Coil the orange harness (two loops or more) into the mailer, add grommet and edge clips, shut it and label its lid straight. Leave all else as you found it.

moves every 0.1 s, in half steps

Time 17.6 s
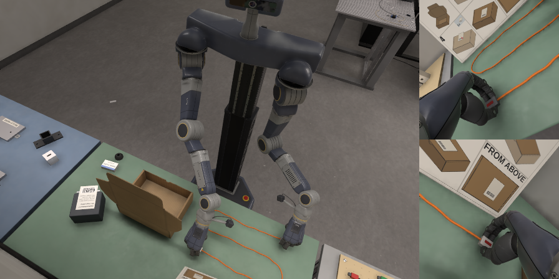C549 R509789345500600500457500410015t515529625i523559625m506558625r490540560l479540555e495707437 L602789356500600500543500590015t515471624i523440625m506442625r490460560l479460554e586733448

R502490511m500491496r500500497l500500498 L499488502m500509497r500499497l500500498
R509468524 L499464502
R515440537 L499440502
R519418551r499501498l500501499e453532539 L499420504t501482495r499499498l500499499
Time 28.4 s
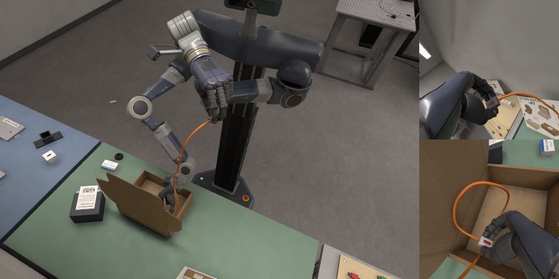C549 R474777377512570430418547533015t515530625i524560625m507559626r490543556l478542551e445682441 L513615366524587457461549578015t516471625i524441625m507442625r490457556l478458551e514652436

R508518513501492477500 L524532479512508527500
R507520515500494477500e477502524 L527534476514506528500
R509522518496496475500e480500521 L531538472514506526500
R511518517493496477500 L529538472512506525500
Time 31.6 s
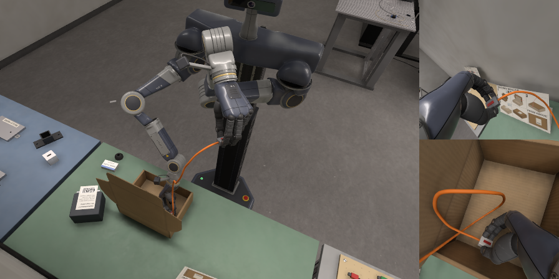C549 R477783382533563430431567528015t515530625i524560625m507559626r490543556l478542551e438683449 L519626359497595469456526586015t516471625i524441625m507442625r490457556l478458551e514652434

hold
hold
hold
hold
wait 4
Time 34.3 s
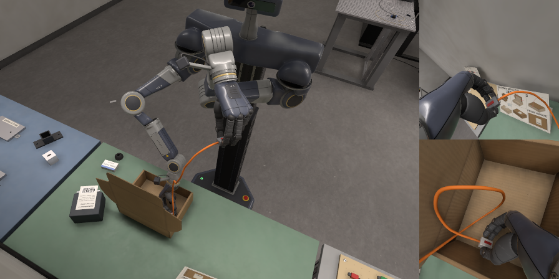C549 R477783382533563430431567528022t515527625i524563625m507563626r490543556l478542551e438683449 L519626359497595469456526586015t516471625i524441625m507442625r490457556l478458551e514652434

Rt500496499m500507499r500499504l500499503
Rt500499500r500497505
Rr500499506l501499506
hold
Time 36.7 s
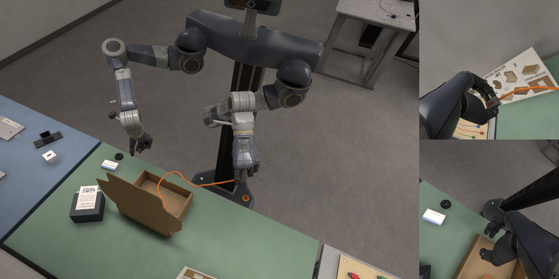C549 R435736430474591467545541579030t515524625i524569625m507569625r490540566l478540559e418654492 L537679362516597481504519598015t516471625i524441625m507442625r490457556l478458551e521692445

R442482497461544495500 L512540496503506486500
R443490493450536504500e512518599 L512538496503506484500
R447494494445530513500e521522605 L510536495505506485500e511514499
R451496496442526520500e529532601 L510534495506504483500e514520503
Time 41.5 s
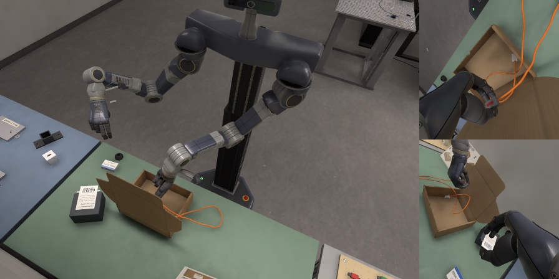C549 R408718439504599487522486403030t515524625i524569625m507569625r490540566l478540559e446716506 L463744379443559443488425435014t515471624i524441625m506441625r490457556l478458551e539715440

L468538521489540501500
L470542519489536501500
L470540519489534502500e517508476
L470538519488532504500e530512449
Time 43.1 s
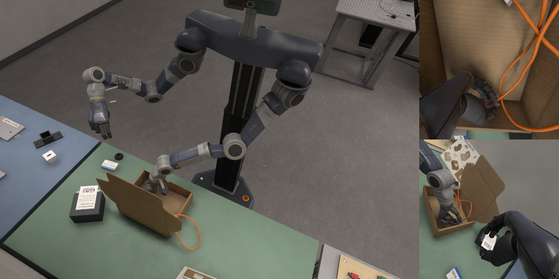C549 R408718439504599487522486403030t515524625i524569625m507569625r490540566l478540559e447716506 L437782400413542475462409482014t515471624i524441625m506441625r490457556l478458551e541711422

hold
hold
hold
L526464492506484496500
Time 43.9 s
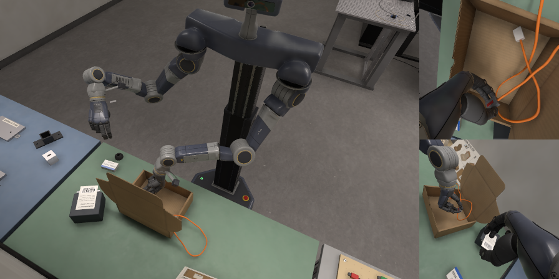C549 R408718439504599487522486403030t515524625i524569625m507569625r490540566l478540559e447716506 L450765395427552456464415461014t515471624i524441625m506441625r490457556l478458551e550715418

L568396481520442490500
R501500503 L565396484520444492500
L561400489520446492500
L556402492521446494500
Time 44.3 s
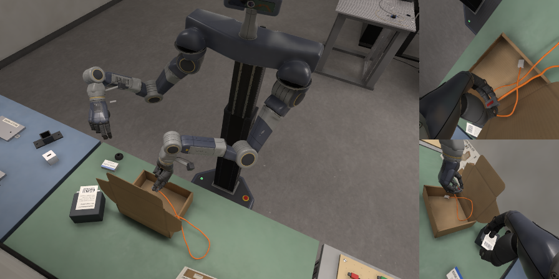C549 R408718439504599487522486403030t515524625i524569625m507569625r490540566l478540559e447716506 L464743391453564440480425436014t515471624i524440625m506441625r490457556l478458551e551714415

L547404497520448498500
L539408503520452498500
L531410508520454498500
L524412517519458500500
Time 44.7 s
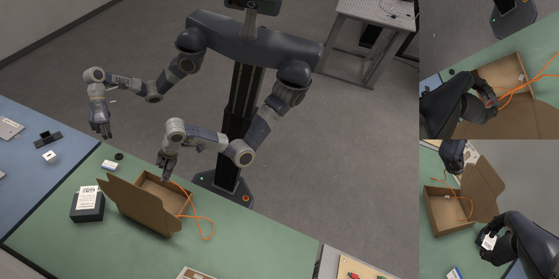C549 R408718439504599487522486403030t515524625i524569625m507569625r490540566l478540559e447716506 L474724391476574437506437423014t515471625i524440625m506441625r490457556l478458551e546709412

L521416526519460500500e469466492
L519418536519462500500e488444447
L523416550520464498500e510420410
L533418558521466494500e515410412
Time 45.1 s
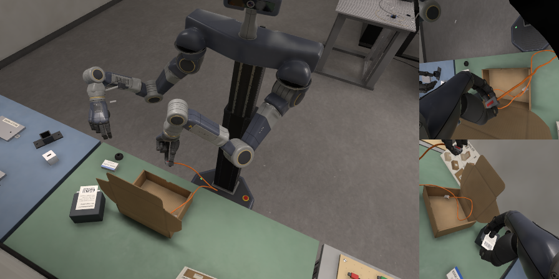C549 R408718439504599487522486403030t515524625i524569625m507569625r490540566l478540559e447716506 L478705399493583444528448420014t515471624i524440625m506441625r490457556l478458551e543697402

L539422566523466493500e510412434
L539424572523466493500e504418453
L536424574524466491500e501426466
L535426571526466492500e500436477
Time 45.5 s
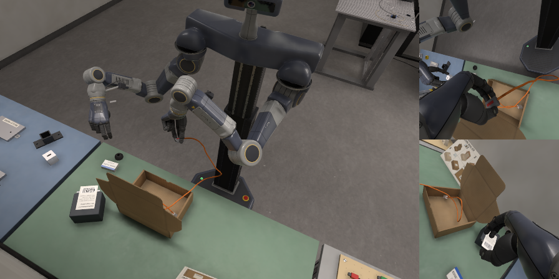C549 R408718439504599487522486403030t515524625i524569625m507569625r490540566l478540559e447716506 L486689415510591459546459421014t515471624i524440625m506441625r490457556l478458551e544679391

L532432562525466494500e508438475
L527436550525466496500e515438475
L521440532525464496500e524442474
L517446518522462497500e532446473
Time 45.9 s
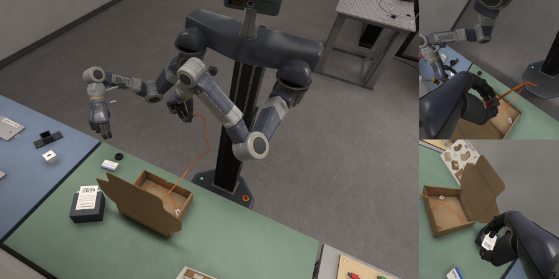C549 R408718439504599487522486403030t515524625i524569625m507569625r490540566l478540559e447716506 L492675427522596480565471430014t515471624i524440625m506441625r490457556l478458551e547665386

L515452501519462500500e541448472
Re500500500 L517454489518460502500e555454470
L527456476518458502500e568462468
L539458467518458504500t501481494e576472471
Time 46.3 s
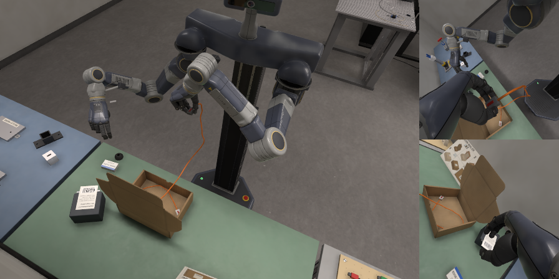C549 R408718439504599487522486403030t515524625i524569625m507569625r490540566l478540559e447715506 L495665425524597500584480449014t515471624i524440625m506442625r490457556l478458551e559655379

L547460457515456505500
L554462447515454505500e581498479
L558462435514454507500e606486481
L563466427513452506500e608492488
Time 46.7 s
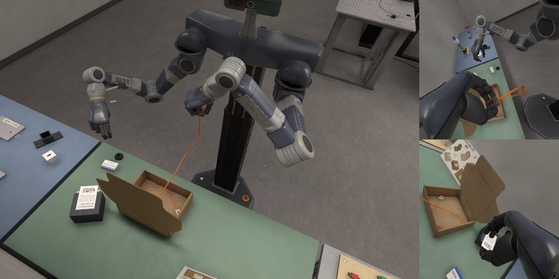C549 R408718439504599487522486403030t515524625i524569625m507569625r490540566l478540559e447716506 L506656414516597519597488479014t515471624i524440625m506441625r490457556l478458551e579652374

L566470419511450506500e601506496
L565474410510450508500e594516503
L563476401510450508500e588514509
L556482409508454507500e572510512
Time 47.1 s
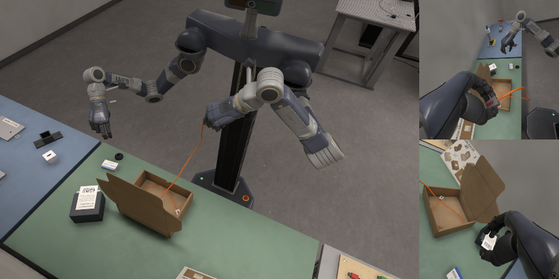C549 R408718439504599487522486403030t515524625i524569625m507569625r490540566l478540559e447716506 L519650394500595530598494517014t515471624i524440625m506441625r490457556l478458551e601654375

L533492448503474503500
L511496487
hold
hold
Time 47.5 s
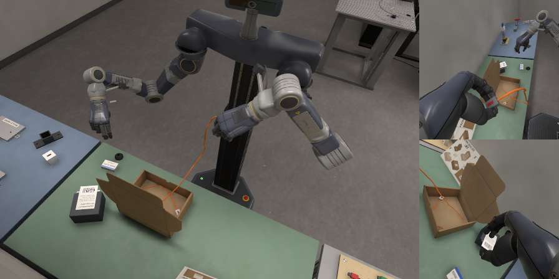C549 R408718439504599487522486403030t515524625i524569625m507569625r490540566l478540559e447716506 L523649387495595532596495528014t515471624i524440625m506441625r490457556l478458551e606655376

hold
hold
L504500501
hold
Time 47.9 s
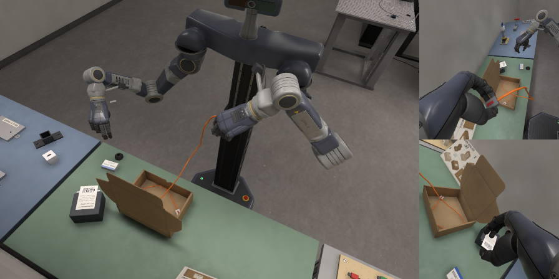C549 R408718439504599487522486403030t515524625i524569625m507569625r490540566l478540559e447716506 L523649387495595532596495528014t515471624i524440625m506441625r490457556l478458551e605655376

L501500503
hold
hold
hold
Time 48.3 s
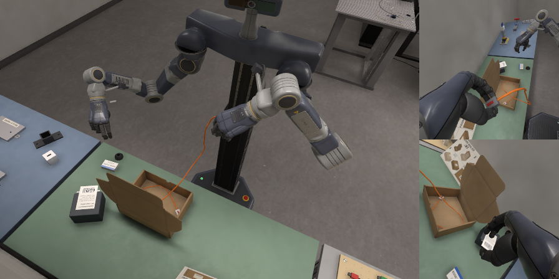C549 R408718439504599487522486403030t515524625i524569625m507569625r490540566l478540559e447716506 L523649387496595532596495528014t515471624i524440625m506441625r490457556l478458551e605655376

R502500501 L504502501
R502508501e499510502 L504510501e500512500
R504522501e499524502 L504522501e500524500
R501532503e499536502 L501532503e500534500
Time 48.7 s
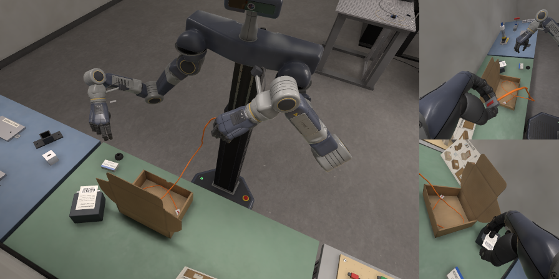C549 R408721439504599487522486403030t515524625i524569625m507569625r490540566l478540559e447718507 L523652387495595532596495528014t515471624i524440625m506441625r490457556l478458551e606658376

R501540503e500542500 L501540503e500542500
R502550501e504546499 L501550503e500550500
R502548501e504546499 L504550501e502550501
R502544501e503544499 L504544501e500546500
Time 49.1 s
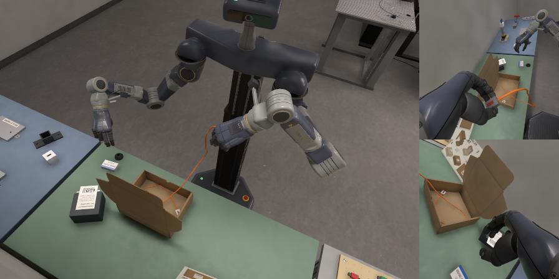C549 R408731439504599487521486403030t515524625i524569625m507569625r490540566l478540559e447728507 L523663388496595532596495528014t515471624i524440625m506441625r490457556l478458551e606668376

R503542503e502542501 L504542501e500544500
R503538503e500540500 L503538503e498540499
R502536501e498540499 L501536503e498540499
R502538501e498540499 L501538503e498542499
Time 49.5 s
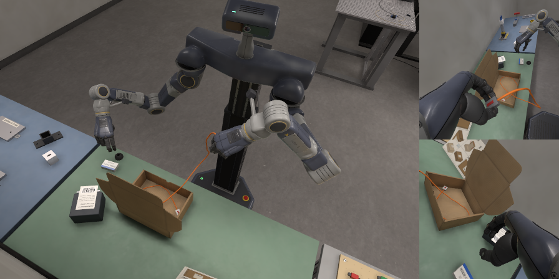C549 R408740439504599487522486403030t515524625i524569625m507569625r490540566l478540559e447737507 L523672388495595532596495528014t515471624i524440625m506441625r490457556l478458551e606677376

R502540501e500540500 L502540501e500542500
R502538501e500540500 L504540501e500542500
R502538501e500540500 L504538501e500540500
R501536503e498540499 L504536501e500538500
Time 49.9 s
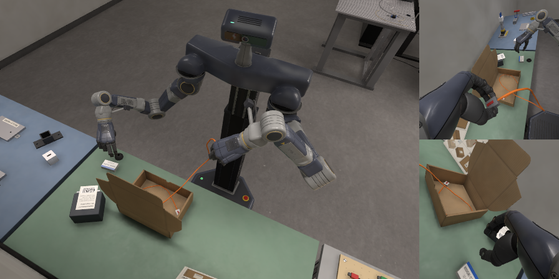C549 R408749439504599487522486403030t515524625i524569625m507569625r490540566l478540559e447746507 L523681388495595532596495528014t515471624i524440625m506441625r490457556l478458551e606686376

R501538503e500542500 L501538503e500542500
R502540501e500542500 L501540503e498544499
R502540501e500542500 L502540501e498544499
R502534501e498540499 L504536501e498538499
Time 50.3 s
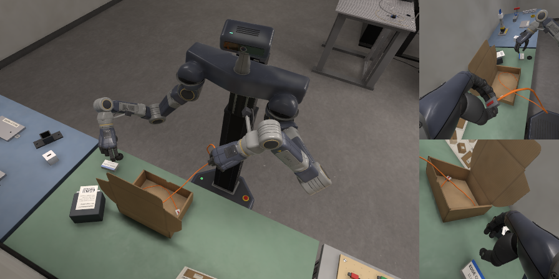C549 R408759439504599487522486403030t515524625i524569625m507569625r490540566l478540559e447755507 L523690387495595532596495528014t515471624i524440625m506441625r490457556l478458551e606695376

R504524501e494534500 L503526503e498530499
R503512503e496520501 L503514503
R501504503e498506499
hold
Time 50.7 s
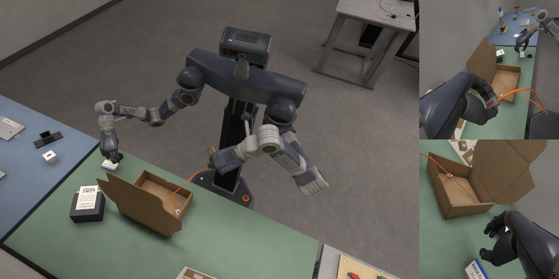C549 R408762439504599487522486403030t515524625i524569625m507569625r490540566l478540559e446760507 L523694388495595532596495528014t515471624i524440625m506441625r490457556l478458551e606699376

L502500501
L502500501
hold
L501502503502498501500
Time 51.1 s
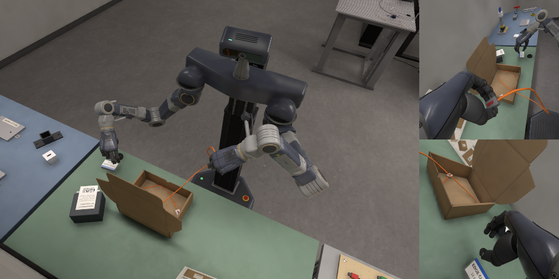C549 R408762439504599487522486403030t515524625i524569625m507569625r490540566l478540559e447760507 L523694388495595532596495528014t515471624i524440625m506441625r490457556l478458551e605699376

L486524510514486503500
L468554519528470503500
L460568524535462503500
L457568526534458505500
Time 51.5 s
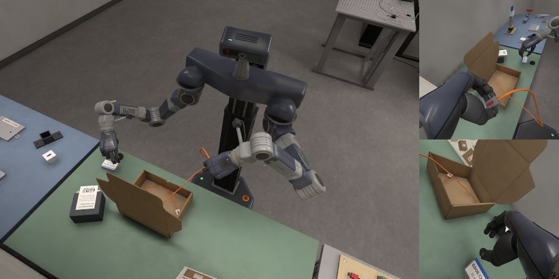C549 R408762439504599487522486403030t515524625i524569625m507569625r490540566l478540559e447760507 L516703391487588546589490544014t515471624i524440625m506441625r490457556l478458551e606708376

L459564526532456507500e509550510
L462560525530454506500e511544510
L464556524528452505500e509540510
L464552524528450505500
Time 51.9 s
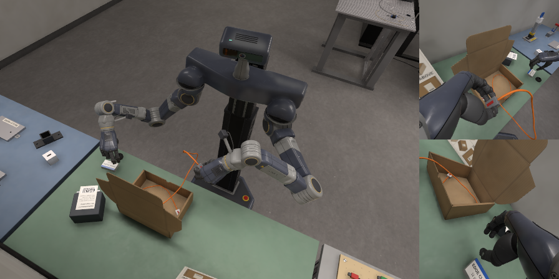C549 R408762439504599487522486403030t515524625i524569625m507569625r490540566l478540559e446760507 L506716397465575557570480569014t515471624i524440625m506441625r490457556l478458551e608718378

L464546524526450505500
L466540524524450504500
L466534524522448503500
L467528522520446503500
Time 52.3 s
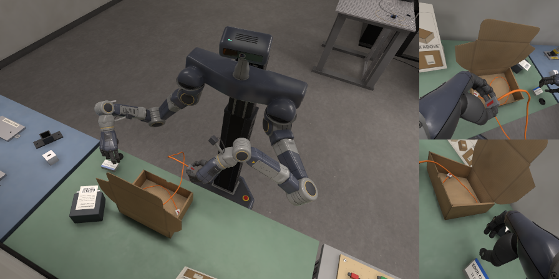C549 R408762439504599487522486403030t515524625i524569625m507569625r490540566l478540559e446760507 L497725402442563551540468586014t515471624i524440625m506441625r490457556l478458551e604723378

L469520523521446501500
L471512522522448499500e429480486
L469504517522448497500
L466500512525446496500
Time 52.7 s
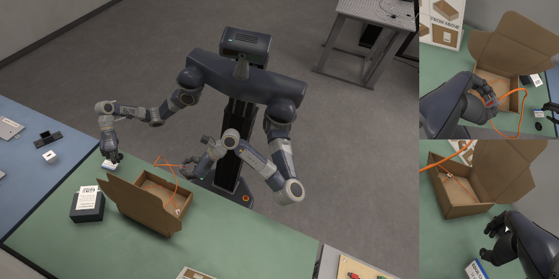C549 R408762439504599487522486403030t515524625i524569625m507569625r490540566l478540559e446760507 L489728405425556534505453588014t515471624i524440625m506441625r490457556l478458551e589719376

L466498501530444498500
L465496490536446500500e427492509
L459496478540454507500e452506511
L453494469539462516500e473522510
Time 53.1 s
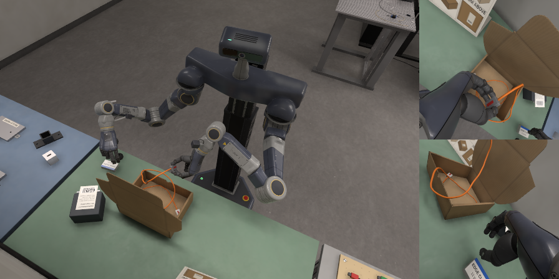C549 R408762439504599487522486403030t515524625i524569625m507569625r490540566l478540559e446760507 L480727403415550516474432569014t515471624i524440625m506441625r490457556l478458551e573718377

L455494465536462523500e471560524
L456494468535460529500e444612559
L458498475531456526500e414638597
L462504481530452519500e395620629
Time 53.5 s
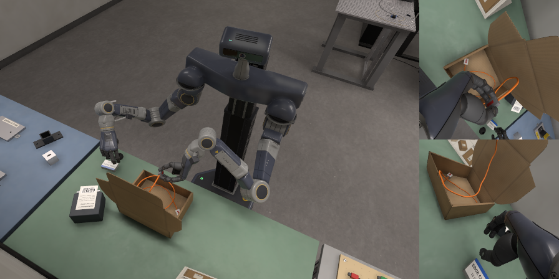C549 R408762439504599487522486403030t515524625i524569625m507569625r490540566l478540559e446760507 L469726395405530500472412539014t515471624i524440625m506441625r490457556l478458551e560739389

L466500488528452512500e390580642
L468490495526454505500e387532639
R504498501 L468482500523456501500e394498631
L469482498516458503500e414482621
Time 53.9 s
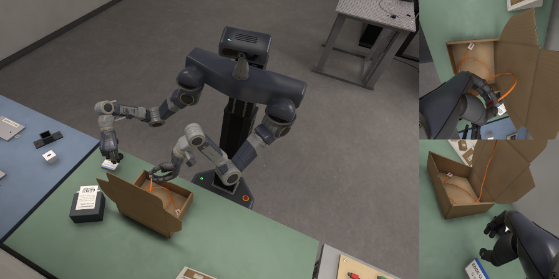C549 R408762439504599487522486403030t515524625i524569625m507569625r490540566l478540559e446760507 L460724392408529473468406509014t515471624i524440625m506441625r490457556l478458551e536748419

L471486498509464503500e435476609
L475494504508472501500e450472595
L478508509510480497500e463470576
L478522509513490492500e476472547
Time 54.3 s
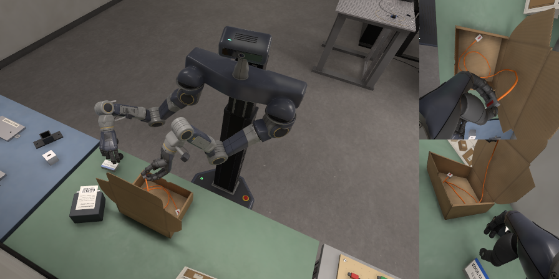C549 R408762439504599487522486403030t515524625i524569625m507569625r490540566l478540559e446760507 L454725392416533457467406494014t515471624i524440625m506441625r490457556l478458551e525742439

L478536507519498488500e481474523
L478550507526502486500e482472517
L478564514532500488500e483474524
L480574523537498490500e484472535
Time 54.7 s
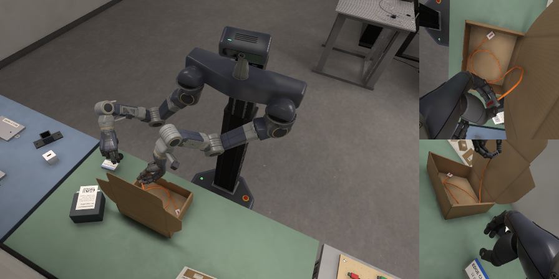C549 R408762439504599487522486403030t515524625i524569625m507569625r490540566l478540559e447760507 L449737394420548464458413476014t515471624i524440625m506441625r490457556l478458551e521737444

L481586530541496493500e484472539
L485594526544494500500e492482529
L487600521553492506500e496488507
L484602522563492509500e493486483
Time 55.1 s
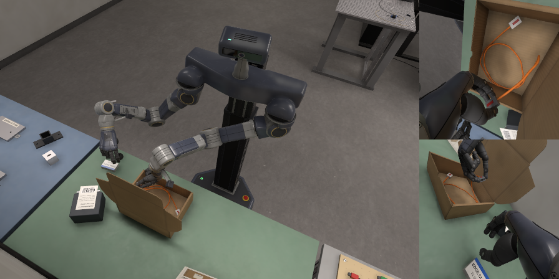C549 R408762439504599487522486403030t515524625i524569625m507569625r490540566l478540559e447760507 L445758400422559481458427446014t515471624i524440625m506441625r490457556l478458551e519733450

L483598526568492511500e496490467
L490594524565490514500e502504456
L498584518555490512500
L502562511541492510500
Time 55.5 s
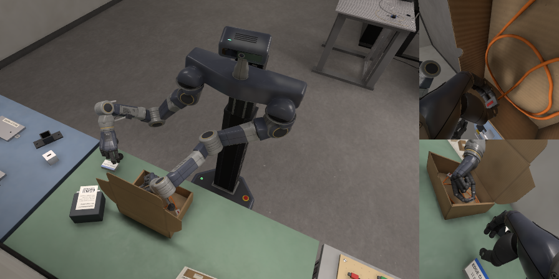C549 R408762439504599487522486403030t515524625i524569625m507569625r490540566l478540559e447760507 L441779406417556503468458415014t515471624i524440625m506441625r490457556l478458551e519733442

L502538505525494507500
L503518503511498504500
hold
L504500499
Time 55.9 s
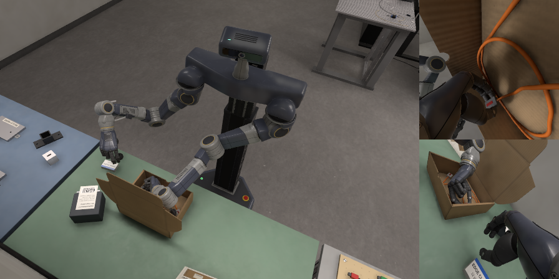C549 R408762439504599487522486403030t515524625i524569625m507569625r490540566l478540559e447760507 L441784407415553508472467410014t514470624i524441625m506441626r490457556l478458551e520735439

hold
hold
Lt503484495i499507498m500508497
Lt501493499i499503500m500504499
Lt500501500i500499500m500499500
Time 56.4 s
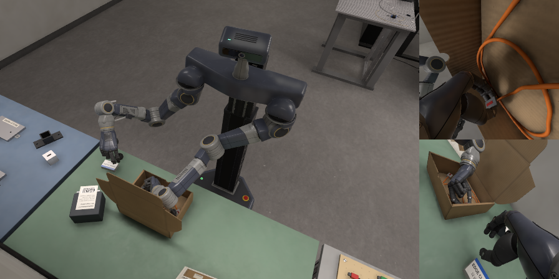C549 R408762439504599487522486403030t515524625i524569625m507569625r490540566l478540559e447760507 L441784407415553508472467410015t513471624i524441626m507440626r490457556l478458551e521735439

Lt500502500i500498500m499499500
Lt501503499i500497499m500497499
Lt500503500i500496500m500497499
Lt501506500i500492500m500491499r500502504l501502502
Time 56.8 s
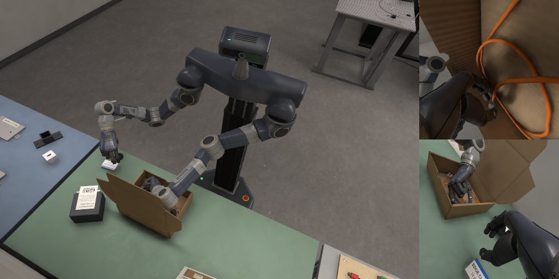C549 R408762439504599487522486403030t515524625i524569625m507569625r490540566l478540559e447760507 L441784407415553508472467410022t514474624i524437625m506437625r490457556l478458551e521735439

Lt501503500i500493500l500501502
Li500495500m500495500r500502507l500502505
Lr500500504
Lr500500504
